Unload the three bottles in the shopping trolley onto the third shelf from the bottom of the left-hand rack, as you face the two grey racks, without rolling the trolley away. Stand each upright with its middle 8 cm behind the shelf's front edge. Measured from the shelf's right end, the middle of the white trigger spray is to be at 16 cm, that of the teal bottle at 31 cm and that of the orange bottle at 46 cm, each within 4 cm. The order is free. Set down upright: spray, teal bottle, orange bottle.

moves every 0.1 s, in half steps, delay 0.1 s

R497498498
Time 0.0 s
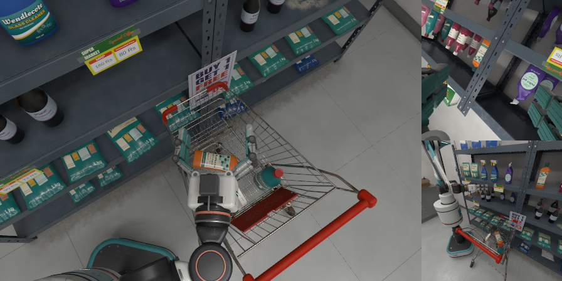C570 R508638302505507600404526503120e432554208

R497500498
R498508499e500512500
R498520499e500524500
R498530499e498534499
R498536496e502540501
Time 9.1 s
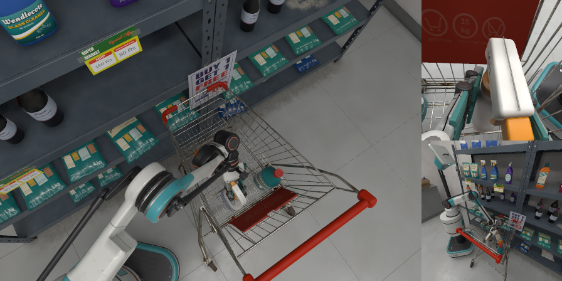C570 R538791294522571433406497466034e474666275

R483406534494480495500
R486402539490466493500
R489408542491456491500
R491420540495450494500
R492432539495448496500
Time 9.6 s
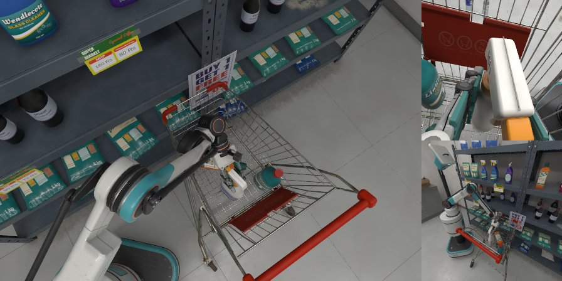C570 R534768304542566438417500444034e462649273

R492440539496448499500
R489444539497448500500
R489446539500448500500
R489450539500448500500
R486452539500448500500
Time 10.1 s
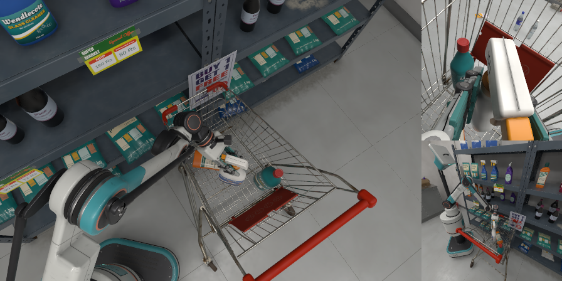C570 R531751317570564469459500409034e448631264

R483452540500448500500
R483452540498448499500
R482454539498448499500
R482454539501448498500
R479454539501448498500
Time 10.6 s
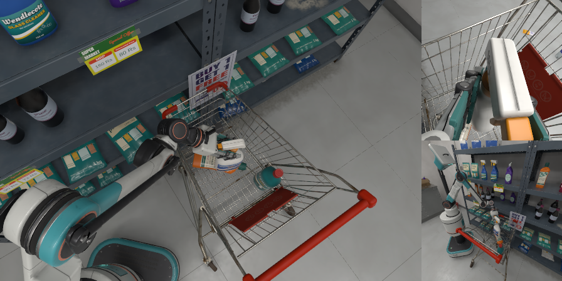C570 R527740329576564506508500400034e441619251

R477456538500448500500
R475456538500446500500
R473456537500446500500
R473456534498448499500
R470456535501448498500
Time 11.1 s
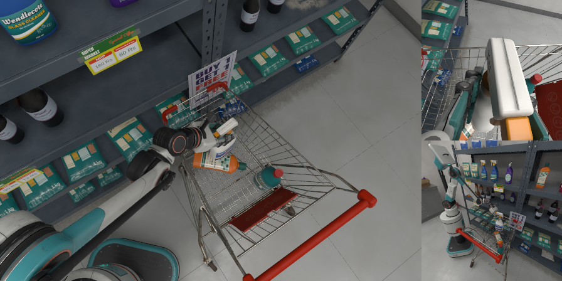C570 R520729340563565542556500417034e437611238

R468456534501448498500
R469456532501448498500
R468456531501448498500
R468456531501448498500
R466456530503448500500
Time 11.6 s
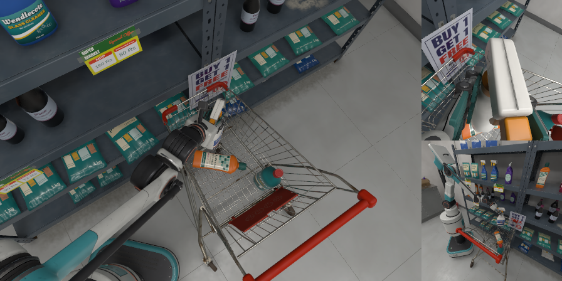C570 R511719349535565567589500454034e436608230

R463456530503448500500
R462456529501448498500
R460456531501448498500
R459458532503448500500
R458460534504450501500
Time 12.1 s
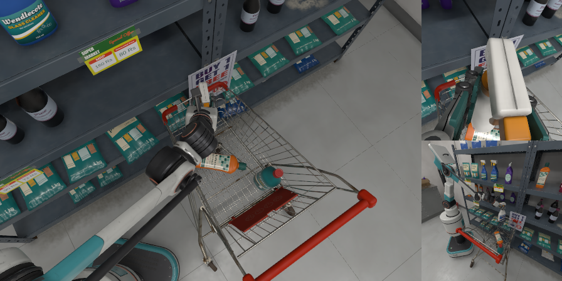C570 R500708358498565576600500503034e438609230

R458462534504454501500
R459466537502458501500
R459470539502464501500
R463476540503474500500
R470482535503482500500
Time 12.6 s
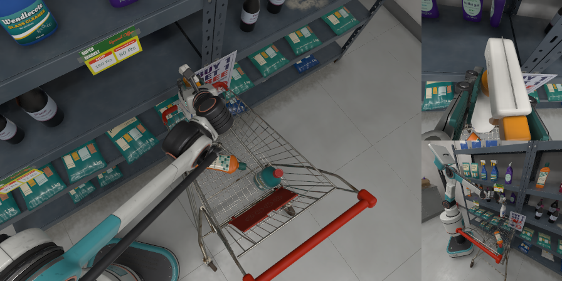C570 R489701368468565569591500541034e442613238

R476484527502486501500
R487488515
R495492504
hold
hold
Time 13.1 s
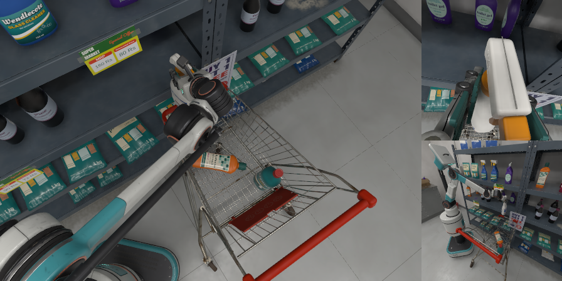C570 R484700374463564567587500549034e443614241

hold
R492492511
R483492527500498500500
R472494542
R467496553503500500500
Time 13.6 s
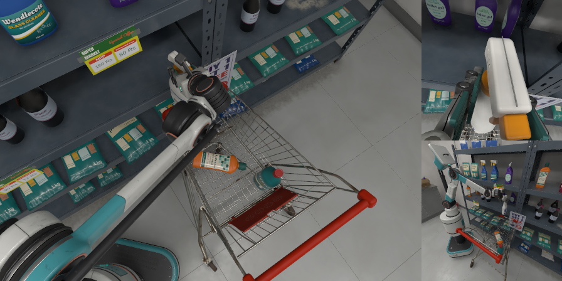C570 R482699378462565566587500549034e443616244

R463498557
R464502560
R466504557
R468504551
R473502544
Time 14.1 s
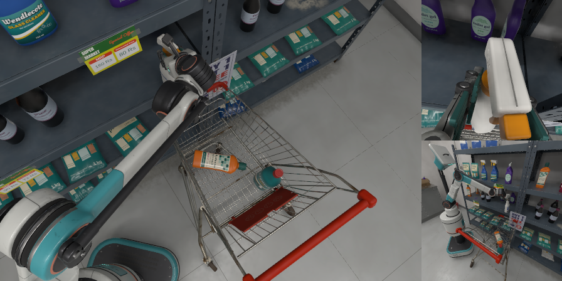C570 R473701394462564567587500549034e442620252

R475500541
R480498535
R480496530
R484496523
R487496518
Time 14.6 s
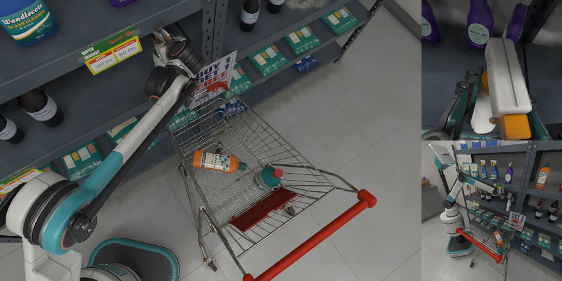C570 R466703406462564567587500549034e441625260

R492498511
R495500506
R499498502
hold
hold
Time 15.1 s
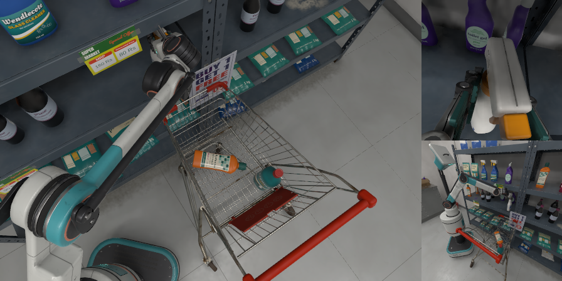C570 R464705409462564567587500549034e441626262

R500494497
R500496497500500500540
R500496497500500500540
R500496497500500500540
R498498499500500500540
R498498499500500500540
hold
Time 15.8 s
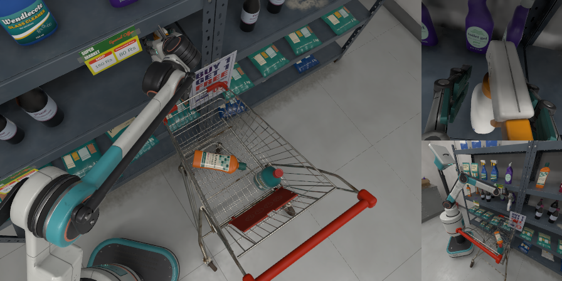C570 R464705409462564567587500549074e441626262

hold
hold
R501498498
hold
hold
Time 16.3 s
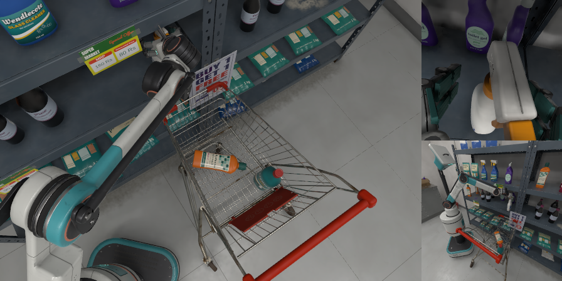C570 R464705409462564567587500549096e441627262

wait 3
R500496497
hold
hold
R509494481
R520490462
R533488440
R544492426500504500500
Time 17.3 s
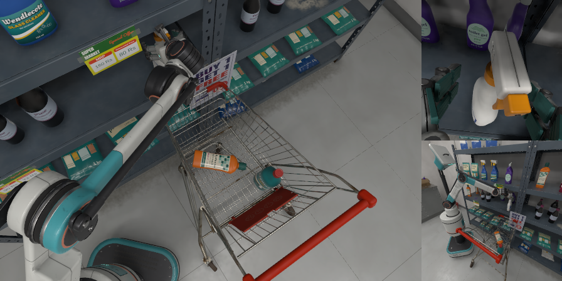C570 R468704402462564567587500549096e442623257

R560504417497516500500
R574516415493530503500
R584532422492542501500
R588544430490552500500
R587552437489558502500
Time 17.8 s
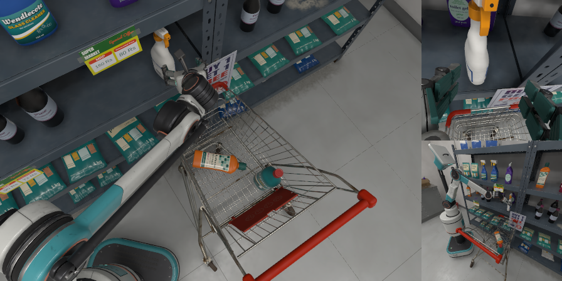C570 R487709382480567572597503524096e443617246

R587554442492560501500
R586554443493560500500
R584554442492560501500
R584554442493560500500
R582556441494560498500
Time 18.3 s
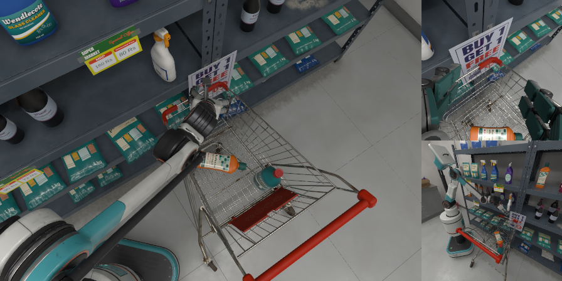C570 R514727364523572566593505463096e444616244

R580556442496560499500
R580554442496562499500
R577554438497562498500
R575554438498560496500
R573554437500560497500
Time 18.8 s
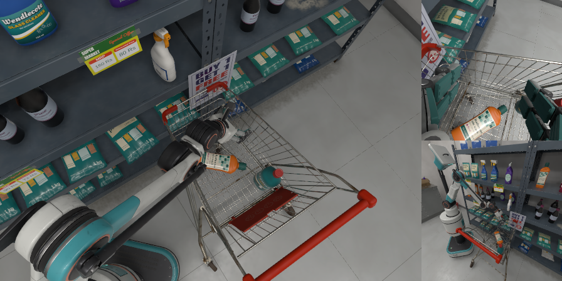C570 R534741349552573544562504422096e449621249

R573556437501562496500
R571558436499562494500
R569560436499560494500
R566562437500558493500
R561564440501556491500
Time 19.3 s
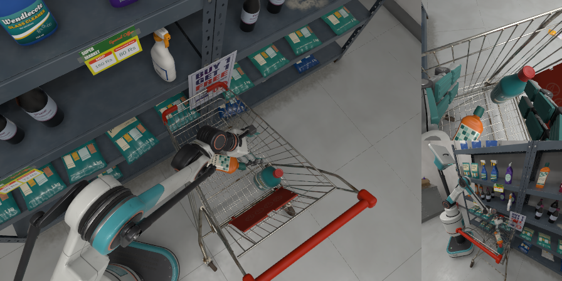C570 R555758332570570509510503401096e459633260

R552562452500548493500
R544558460500538493500
R534552470501528496500
R524544480500520497500
R517534487500512497500
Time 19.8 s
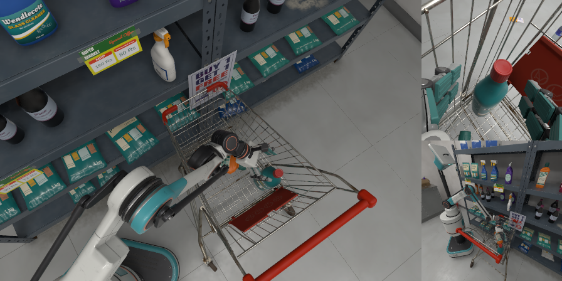C570 R568776320573566482472505404096e472654270

R509524491501508498500
R504510495
hold
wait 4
R497496500
hold
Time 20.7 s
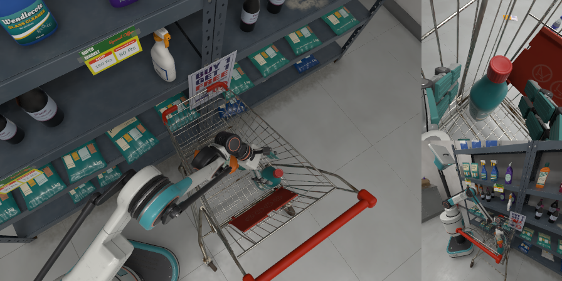C570 R570780319573566480469506405096e473658271

hold
hold
R502512497500498500500
R505532496500496503500
R510552497503494507500
